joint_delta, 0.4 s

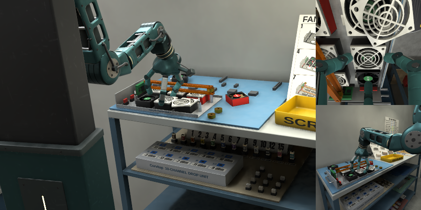R joints 13 6 99 -6 -71 -145, 470 -61 935, 6 27 -96, -74 66 14, 71, tips 0 -42 153, 36 21 153, -41 23 152. Torso joints 834. Base. Camera -895 -582 1444, 87 34 -35, 33 -94 -11

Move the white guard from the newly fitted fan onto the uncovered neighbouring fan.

R500502515501483498485t500506499i496498499m499500500 B500500500
